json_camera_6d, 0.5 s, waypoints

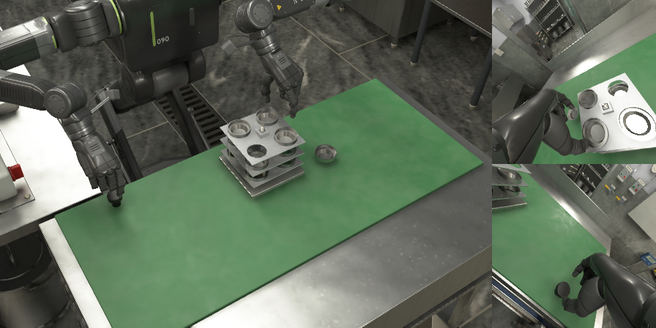R -310 48 1340, 0 70 72, 64 55 -53, 29, tips 15 17 124, 15 77 125, 6 44 75, -10 41 66, -21 39 60. L 82 -141 1400, -1 69 72, -73 -49 47, 44, tips 15 -6 124, 15 -88 126, 6 -43 74, -10 -40 65, -21 -39 59. Base. Camera 1079, 1 -70 -72
{"right": {"position": [-0.310, 0.048, 1.340], "rotation": [0.767, -0.461, 0.447, 0.642, 0.551, -0.533], "gripper": 0.029, "thumb": [0.015, 0.017, 0.124], "index": [0.015, 0.077, 0.125], "middle": [0.006, 0.044, 0.075], "ring": [-0.010, 0.041, 0.066], "little": [-0.021, 0.039, 0.060]}, "left": {"position": [0.082, -0.141, 1.400], "rotation": [-0.681, 0.524, -0.512, -0.732, -0.494, 0.469], "gripper": 0.044, "thumb": [0.015, -0.006, 0.124], "index": [0.015, -0.088, 0.126], "middle": [0.006, -0.043, 0.074], "ring": [-0.010, -0.040, 0.065], "little": [-0.021, -0.039, 0.059]}, "base": [0.000, 0.000, 0.000]}

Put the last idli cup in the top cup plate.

{"right": {"position": [-0.309, 0.048, 1.340], "rotation": [0.767, -0.460, 0.448, 0.642, 0.551, -0.533], "gripper": 0.028, "thumb": [0.015, 0.017, 0.124], "index": [0.015, 0.077, 0.125], "middle": [0.006, 0.044, 0.075], "ring": [-0.010, 0.041, 0.066], "little": [-0.021, 0.039, 0.059]}, "left": {"position": [0.187, -0.087, 1.433], "rotation": [-0.681, 0.525, -0.512, -0.733, -0.491, 0.471], "gripper": 0.044, "thumb": [0.015, -0.006, 0.124], "index": [0.015, -0.088, 0.126], "middle": [0.006, -0.044, 0.073], "ring": [-0.010, -0.041, 0.066], "little": [-0.021, -0.039, 0.059]}, "base": [0.000, 0.000, 0.000]}
